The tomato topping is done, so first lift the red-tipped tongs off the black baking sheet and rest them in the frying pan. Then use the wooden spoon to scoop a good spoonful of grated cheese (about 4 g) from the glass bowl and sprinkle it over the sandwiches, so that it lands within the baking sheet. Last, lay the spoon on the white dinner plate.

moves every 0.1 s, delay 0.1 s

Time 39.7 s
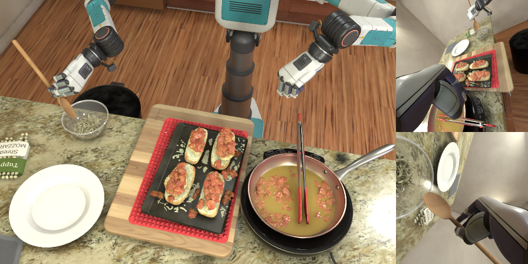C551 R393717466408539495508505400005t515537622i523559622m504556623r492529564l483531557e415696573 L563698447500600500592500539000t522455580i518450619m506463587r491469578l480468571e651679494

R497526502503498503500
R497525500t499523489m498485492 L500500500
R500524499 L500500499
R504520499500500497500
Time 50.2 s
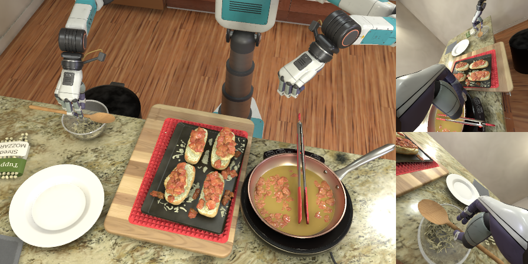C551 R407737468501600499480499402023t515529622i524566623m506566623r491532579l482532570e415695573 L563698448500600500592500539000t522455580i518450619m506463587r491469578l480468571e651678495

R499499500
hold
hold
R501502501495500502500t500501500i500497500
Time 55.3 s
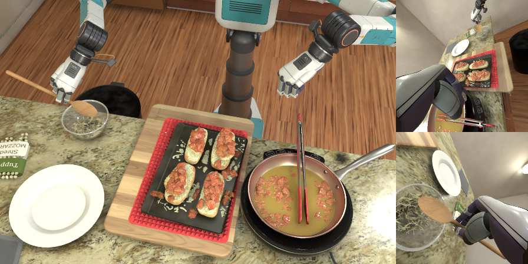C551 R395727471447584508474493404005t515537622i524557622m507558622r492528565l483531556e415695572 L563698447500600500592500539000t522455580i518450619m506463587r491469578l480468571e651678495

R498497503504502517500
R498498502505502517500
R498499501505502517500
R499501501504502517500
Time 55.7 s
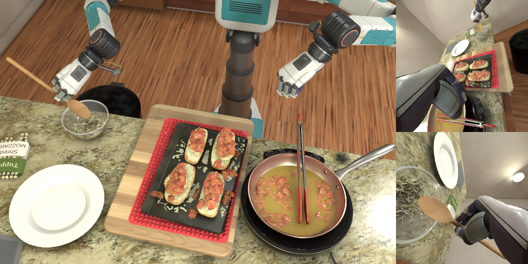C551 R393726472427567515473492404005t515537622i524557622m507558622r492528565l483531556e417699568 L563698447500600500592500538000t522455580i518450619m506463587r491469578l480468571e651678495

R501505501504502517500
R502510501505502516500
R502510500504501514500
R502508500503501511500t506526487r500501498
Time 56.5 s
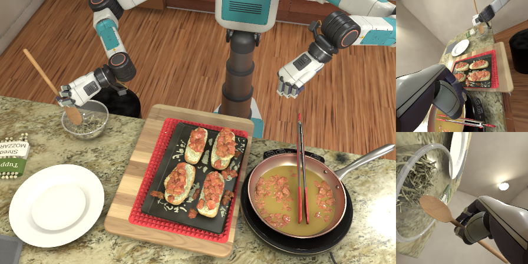C551 R393730473410538523472492404005t517537622i524557622m507558622r492529564l483531556e420706564 L563698447500600500592500539000t522455580i518450619m506463587r491469578l480468571e651678495

R501502504500505499500
R502505507501511498500
R502507508501513497500
R501508508500511496500
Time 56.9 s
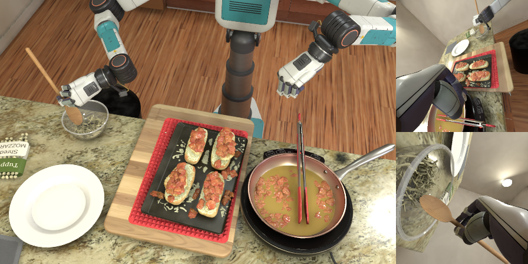C551 R394731475414540533462493408005t517537622i524557622m507558622r492529564l483531556e422709560 L563698447500600500592500539000t522455580i518450619m506463587r491469578l480468571e652678495

R501510505497507494500e502503496
R500511503495503493500e499500502
R501509500494500490500
R504508497493499488500
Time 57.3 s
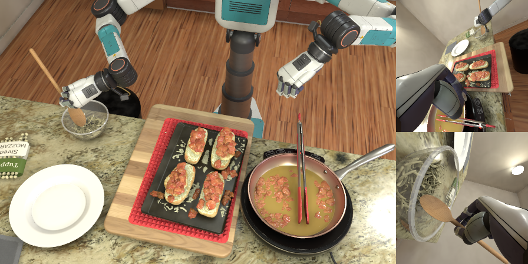C551 R394736478422550538453493412005t517537622i524557622m507557622r492529564l483531556e422709561 L563698448500600500592500538000t522455580i518450619m506463587r491469578l480468571e651678495

R506506496492500488500
R506506496492500488500t504526487i496486495m499490495
R506506496492500488500
R506505497493500489500
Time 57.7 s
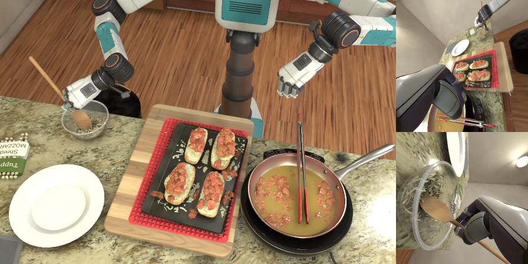C551 R397740475433567530452492413005t516537622i523557622m507558622r492529564l483531556e422710563 L563698447500600500592500539000t522455580i518450619m506463587r491469578l480468571e651678495

R505504498494500490500
R503502499494500492500
R501501500497500495500
hold
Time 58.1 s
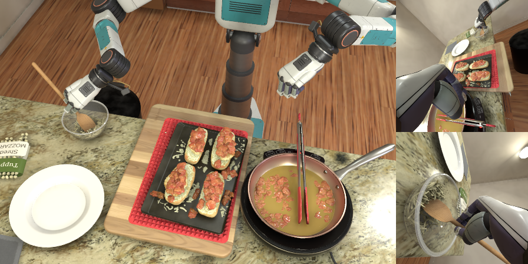C551 R399742474443579524451491413005t516537622i522557622m507557622r492529564l483531556e421709565 L563698447500600500592500539000t522455580i518450619m506463587r491469578l480468571e651678495

hold
hold
hold
hold
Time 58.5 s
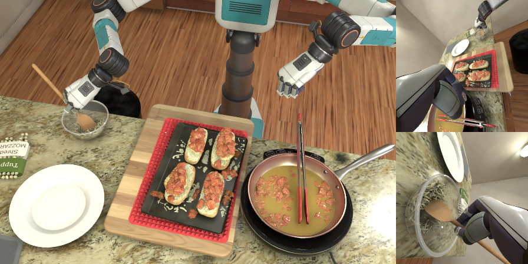C551 R399743474444579524451491413005t516537622i522557622m507557622r492529564l483531556e421709565 L563698447500600500592500539000t522455580i518450619m506463587r491469578l480468571e651678495

R501499500
R501499499
hold
R500500500
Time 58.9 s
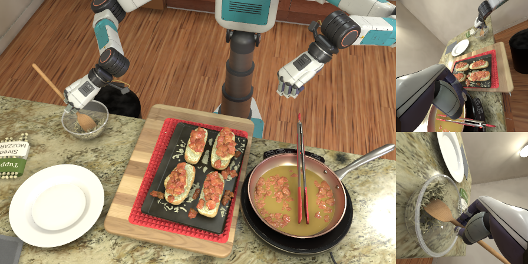C551 R399742474443579524451491413005t516537622i522557622m507557622r492529564l483531556e421709565 L563698447500600500592500539000t522455580i518450619m506463587r491469578l480468571e651678494

hold
hold
L500499501
hold
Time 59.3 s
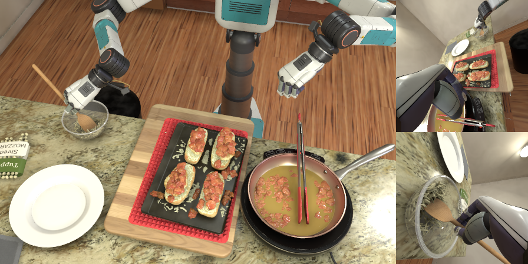C551 R400742474443579524451491413005t516537622i522557622m507557622r492529564l483531556e421710565 L563698448500600500592500539000t522455580i518450619m506463587r491469578l480468571e652678495

Rt503526487m498491496
hold
hold
hold
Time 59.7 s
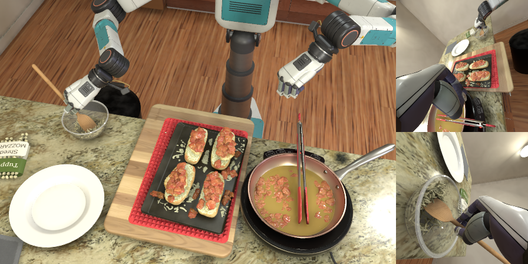C551 R399743474443579524451491413005t515537622i522558622m505557622r492529564l483531556e421709565 L563698447500600500592500539000t522455580i518450619m506463587r491469578l480468571e651678495

hold
hold
hold
hold
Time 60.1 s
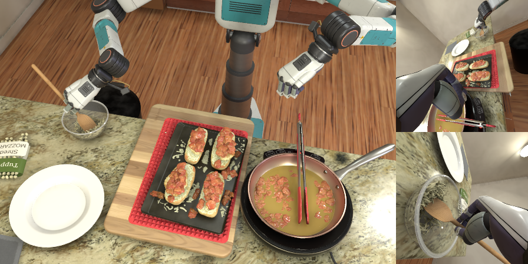C551 R399743474443579524451491413005t515537622i522558622m505557622r492529564l483531556e421709565 L563698447500600500592500538000t522455580i518450619m506463587r491469578l480468571e651678494

hold
hold
hold
hold
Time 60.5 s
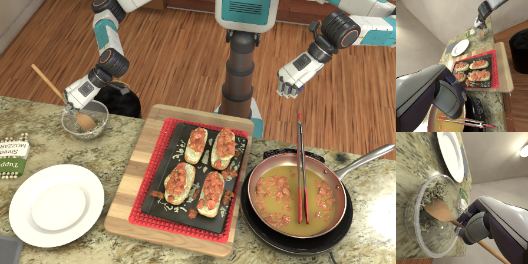C551 R399743474443579524451491413005t515537622i522558622m505557622r492529564l483531556e421709565 L563698447500600500592500538000t522455580i518450619m506463587r491469578l480468571e651678494

hold
hold
hold
Rt503525487i499486495m500491496
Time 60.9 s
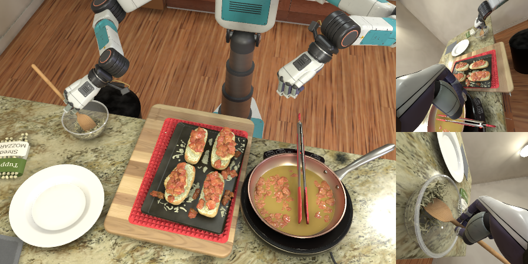C551 R399743474443579524451491413005t515537622i522558622m505557622r492529564l483531556e421709565 L563698447500600500592500538000t522455580i518450619m506463587r491469578l480468571e651678494

hold
hold
hold
R501499501
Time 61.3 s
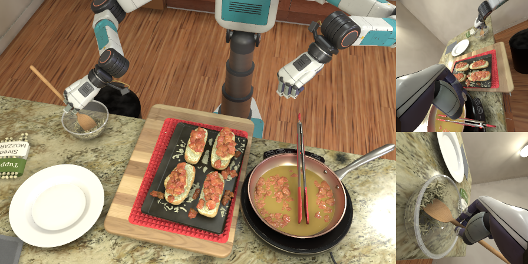C551 R399743474444579524451491413005t515537622i524557622m505558622r492529564l483531556e421709565 L563698447500600500592500538000t522455580i518450619m506463587r491469578l480468571e651678494

hold
hold
hold
hold
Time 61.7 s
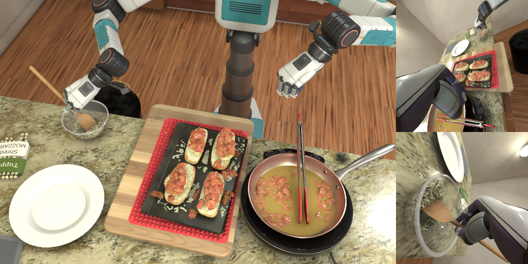C551 R399743474443579524451491413005t515537622i524557622m505558622r492529564l483531556e421710565 L563698447500600500592500538000t522455580i518450619m506463587r491469578l480468571e651678495

hold
hold
hold
hold
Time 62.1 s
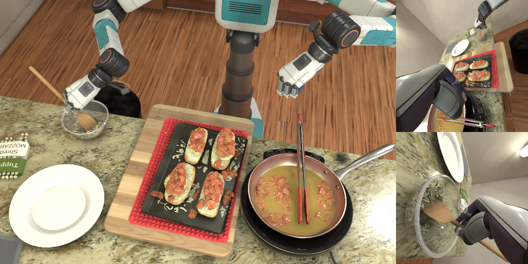C551 R399743474443579524451491413005t515537622i524557622m505558622r492529564l483531556e421710565 L563698447500600500592500539000t522455580i518450619m506463587r491469578l480468571e651678495

hold
hold
hold
hold
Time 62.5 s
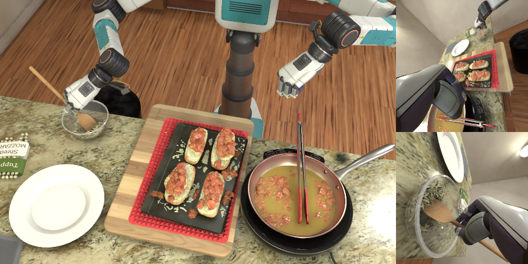C551 R399743474443579524451491413005t515537622i524557622m505558622r492529564l483531556e421710565 L563698447500600500592500539000t522455580i518450619m506463587r491469578l480468571e651678495

hold
hold
hold
hold
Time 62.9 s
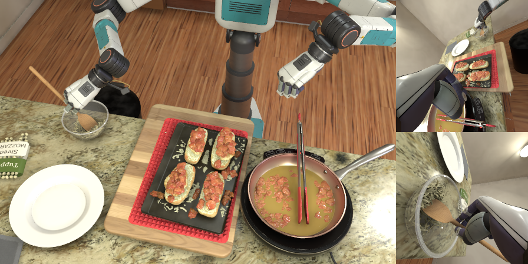C551 R399743474443579524451491413005t515537622i524557622m505558622r492529564l483531556e421710565 L563698447500600500592500539000t522455580i518450619m506463587r491469578l480468571e651678495

hold
L500499501
hold
R500499500 L500500500
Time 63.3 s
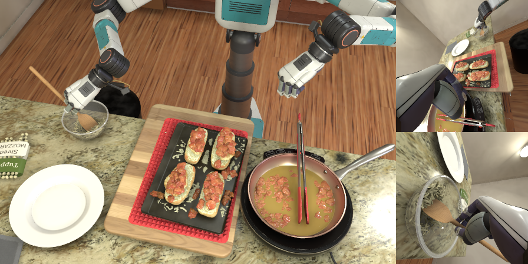C551 R400743474443579524451491413005t515537622i524557622m505558622r492529564l483531556e421710565 L563698448500600500592500539000t522455580i518450619m506463587r491469578l480468571e652678495

R499499500 L499500499
hold
hold
hold
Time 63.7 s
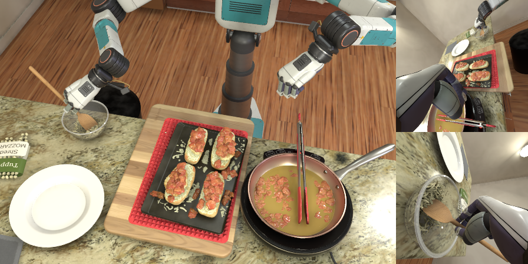C551 R399742474443579524451491413005t515537622i524557622m505558622r492529564l483531556e421709565 L563698447500600500592500538000t522455580i518450619m506463587r491469578l480468571e651678494

hold
R501500500
hold
hold
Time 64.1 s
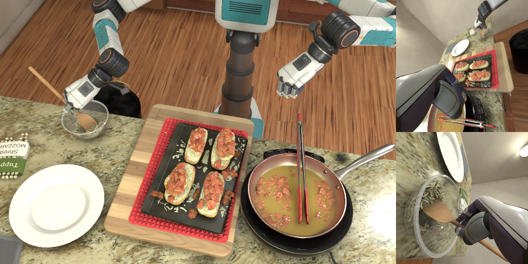C551 R399743474443579524451491413005t515537622i524557622m505558622r492529564l483531556e421710565 L563698447500600500592500538000t522455580i518450619m506463587r491469578l480468571e651678494

hold
Ri497485495m500491496
hold
hold
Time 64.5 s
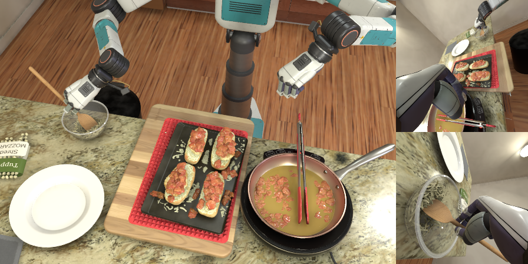C551 R399743474443579524451491413005t515537622i524557622m506558622r492529564l483531556e421710565 L563698447500600500592500538000t522455580i518450619m506463587r491469578l480468571e651678494

hold
hold
hold
hold
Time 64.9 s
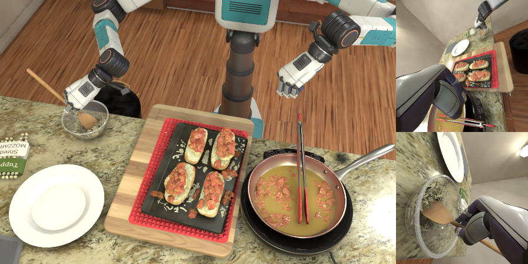C551 R399743474443579524451491413005t515537622i524556621m506558622r492529564l483531556e421710565 L563698447500600500592500539000t522455580i518450619m506463587r491469578l480468571e651678494

hold
hold
hold
hold
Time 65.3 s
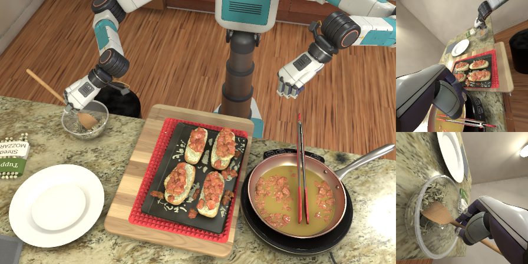C551 R399743474443579524451491413005t514537622i524556621m506558622r492529564l483531556e421710565 L563698447500600500592500538000t522455580i518450619m506463587r491469578l480468571e651678494

hold
R500499500t505526487 L500500500
R501499499 L501500500
hold
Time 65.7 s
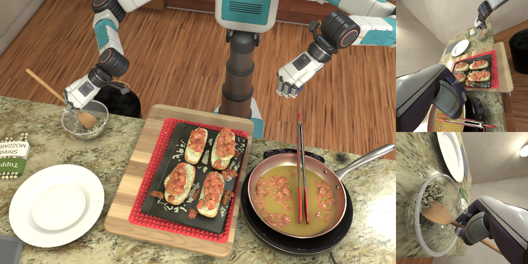C551 R399743474443579524451491413005t515537622i524555621m506558622r492529564l483531556e421710565 L563698447500600500592500539000t522455580i518450619m506463587r491469578l480468571e651678495

hold
R500500500
hold
R500499501
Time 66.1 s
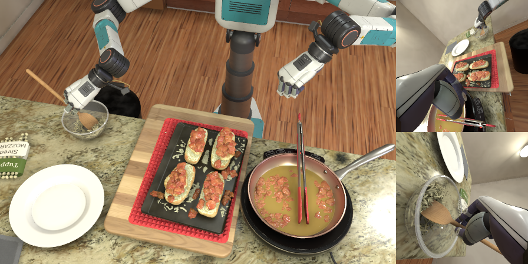C551 R399743474443579524451491413005t515537622i524555621m506558622r492529564l483531556e421710564 L563698447500600500592500539000t522455580i518450619m506463587r491469578l480468571e651678495

hold
L500499500
hold
hold
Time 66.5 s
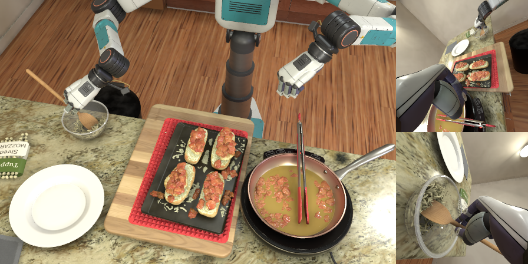C551 R399742474443579524451491413005t515537622i524555621m506558622r492529564l483531556e421710565 L563698447500600500592500539000t522455580i518450619m506463587r491469578l480468571e651678494

hold
Rt506527487
hold
hold
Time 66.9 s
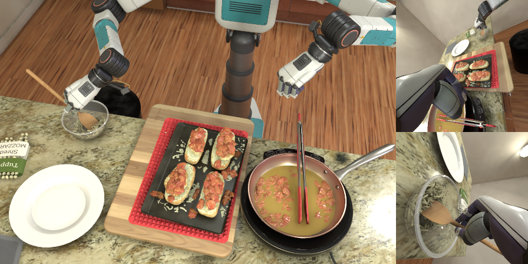C551 R399742474443579524451491413005t515536622i524555621m506558622r492529564l483531556e421710565 L563698447500600500592500539000t522455580i518450619m506463587r491469578l480468571e651678494

hold
hold
hold
hold
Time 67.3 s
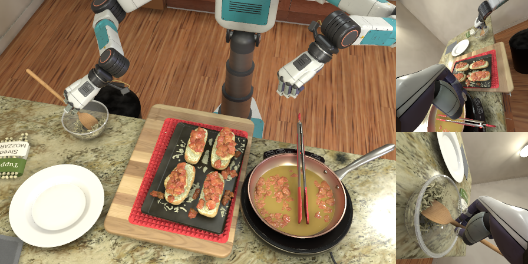C551 R399742474443579524451491413005t515536622i524555621m506558622r492529564l483531556e421710565 L563698447500600500592500539000t522455580i518450619m506463587r491469578l480468571e651678494

hold
R501499501497500496500
R501499500494500491500
R501499500492500488500 L499500500
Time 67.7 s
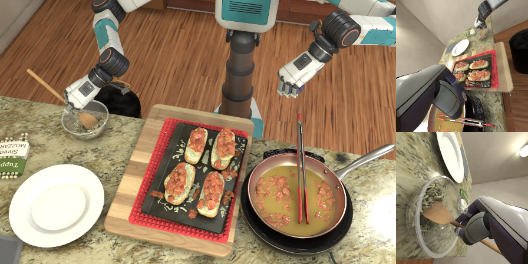C551 R400743474447582522451491414005t515536622i524555621m506558622r492529564l483531556e421709566 L563698448500600500592500539000t522455580i518450619m506463587r491469578l480468571e651678495

R500498500492500488500
R500498501492500488500
R498498502492500488500
R496496503492500488500e493487515 L500500500
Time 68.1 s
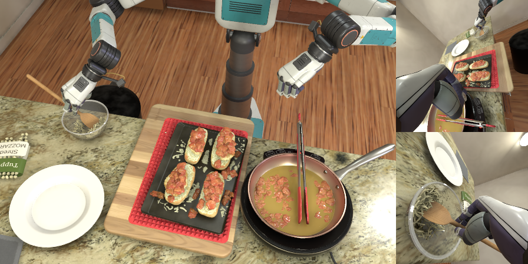C551 R400743473463592511449490415005t515536622i524555621m506558622r492529564l483531556e419706572 L563698447500600500592500538000t522455580i518450619m506463587r491469578l480468571e651678495

R494493504493500488500
R494493505493500488500 L501499501
R493494505492500488500t507527486i496486494
R492495505492500488500
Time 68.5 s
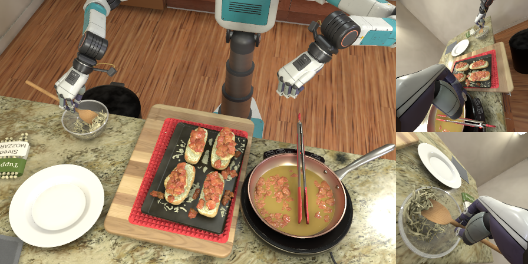C551 R398741474481598500447490416005t515536622i524555621m506558622r492529564l483531556e416700579 L563698447500600500592500539000t522455580i518450619m506463587r491469578l480468571e651678495

R492495505492500488500
R491496506492500488500 L500500500
R490496507493500488500t505526487i497484494
R490495507494500490500
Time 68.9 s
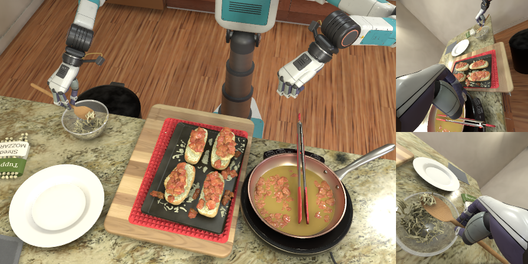C551 R395739476500599488445490417005t517537622i523557622m506558622r492529564l483531556e414692586 L563698447500600500592500539000t522455580i518450619m506463587r491469578l480468571e651678495

R492494505495500492500
R495496503
hold
Rt504525488m500492497
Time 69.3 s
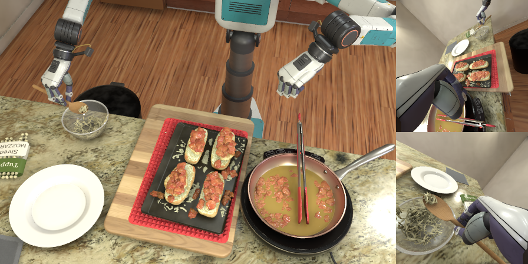C551 R392737478509598482444490418005t517537622i522558622m506557622r492529564l483531556e413687588 L563698447500600500592500539000t522455580i518450619m506463587r491469578l480468571e651678495

hold
hold
hold
hold
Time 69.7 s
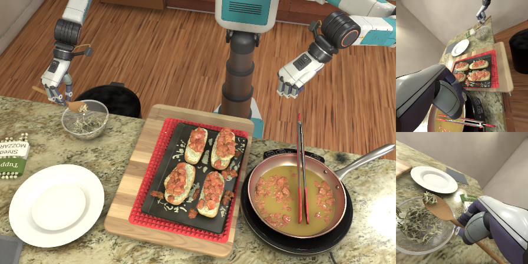C551 R392737478509598482444491418005t517537622i522558622m507557622r492529564l483531556e413687588 L563698447500600500592500539000t522455580i518450619m506463587r491469578l480468571e651678494

hold
Rt503525488
R501499499
R501499499
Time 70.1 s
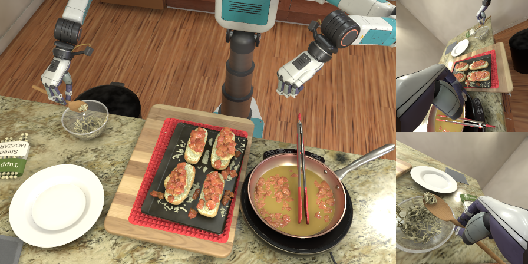C551 R392737478509598482444491418005t516537622i522558622m507557622r492529564l483531556e414688589 L563698447500600500592500538000t522455580i518450619m506463587r491469578l480468571e651678495

R500498499502499503500
R499497499504497509500
R499495498506495513500
R499495498508495514500
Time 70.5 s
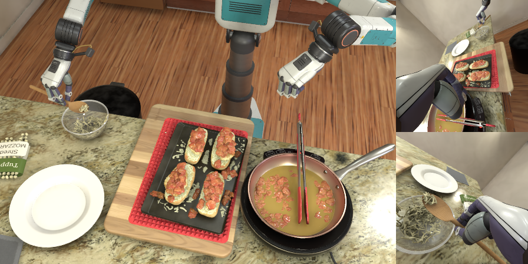C551 R392736478501599487448489416005t516537622i522557622m507557622r492529564l483531556e414690586 L563698447500600500592500539000t522455580i518450619m506463587r491469578l480468571e651678495

R499495498508495515500
R499495498508495515500t502525488m499492496
R499495498508495515500
R499495498508495515500
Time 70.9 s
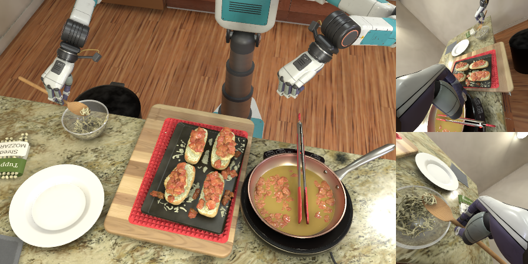C551 R391734477479598499457489410005t516537622i522557622m506557622r492529564l483531556e414694582 L563698447500600500592500539000t522455580i518450619m506463587r491469578l480468571e651678495

R501497498508496515500 L500499500
R503499498508497515500
R505500497508499516500
R506501497507500516500
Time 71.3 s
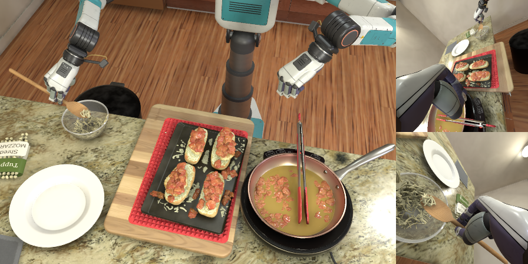C551 R390733476456590509464492407005t515537622i522557622m506558622r492529564l483531556e416698576 L563698447500600500592500539000t522455580i518450619m506463587r491469578l480468571e651678494

R506502497507500516500
R506502498507500516500
R507503498507500515500
R507505498507500514500
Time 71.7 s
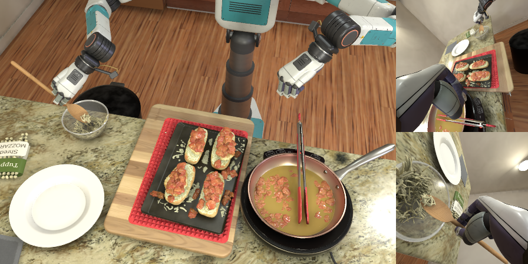C551 R392734475436575518466493406005t515537622i522557622m506558622r492529564l483531556e418704570 L563698447500600500592500539000t522455580i518450619m506463587r491469578l480468571e651678494

R506508498505500512500
R506511499504500509500
R506511498502500504500
R505510497499500499500
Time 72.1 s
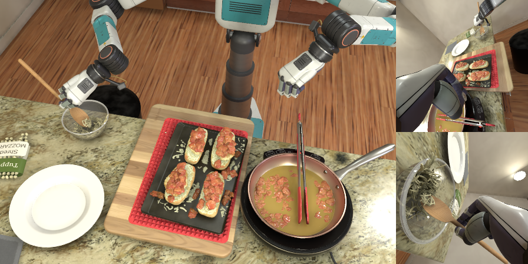C551 R395737474425562523467495406005t515537622i522557622m506558622r492529564l483531556e421709566 L563698448500600500592500539000t522455580i518450619m506463587r491469578l480468571e651678495

R506509498497500493500 L500500500
R507507498495500488500
R506506498494500486500
R505504498493500485500
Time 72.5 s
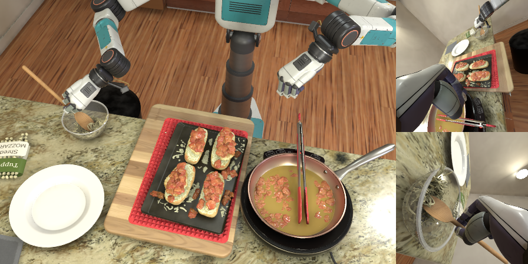C551 R398741473433572519466494406005t515537622i522557622m506558622r492529564l483531556e421709568 L563698447500600500592500538000t522455580i518450619m506463587r491469578l480468571e651678494

R504501498492500484500i499485495m499491496
R503498499492500483500
R501498500493500483500e494488512
R498497501493499484500
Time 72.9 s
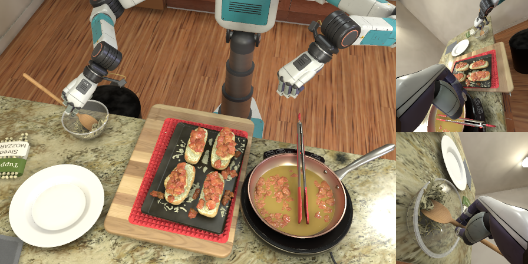C551 R400743472453588510464492407005t514537622i523556621m506558622r492529564l483531556e419706572 L563698447500600500592500538000t522455580i518450619m506463587r491469578l480468571e651678495

R495494503492500484500
R492492505492500484500
R490492505493500484500i497488496m500490495
R490493505493500484500
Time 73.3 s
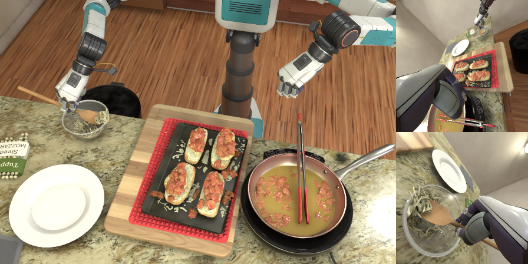C551 R398741473476597499462490408005t514537622i524555621m506558623r492529564l483531556e416700579 L563698447500600500592500539000t522455580i518450619m506463587r491469578l480468571e651678495

R489495505493500484500
R488495506493500484500
R488494506493500486500
R489494505495500489500
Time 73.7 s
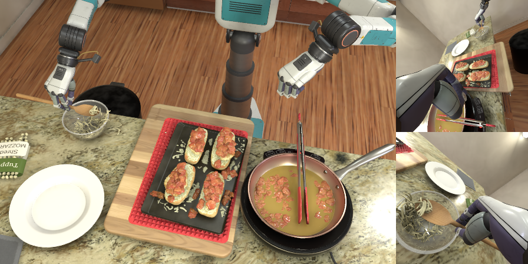C551 R394739475501599489460490409005t514537622i522555621m507558622r492529564l483531556e415694584 L563698447500600500592500539000t522455580i518450619m506463587r491469578l480468571e651678495

R492495504497500493500
hold
Rt506526488
hold
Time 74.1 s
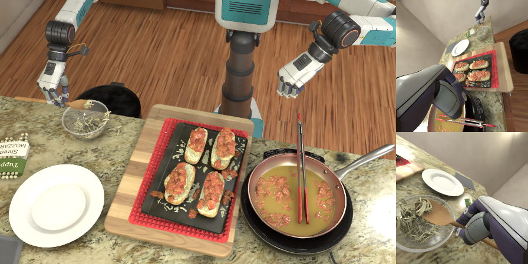C551 R391737476509598485459490409005t514537622i522555621m507558622r492529564l483531556e414692585 L563698447500600500592500539000t522455580i518450619m506463587r491469578l480468571e651678495

hold
hold
R500499500
hold
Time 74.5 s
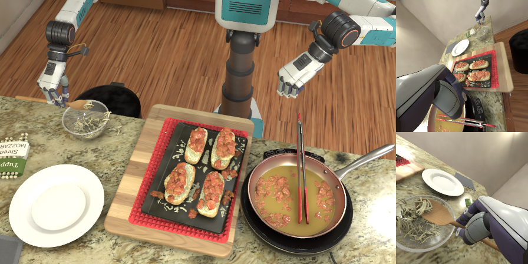C551 R391737476509598485459490409005t514536622i522555621m507558622r492529564l483531556e414693585 L563698447500600500592500539000t522455580i518450619m506463587r491469578l480468571e651678495

hold
R506492498504501498500
R513483495508503496500
R518481491509503496500
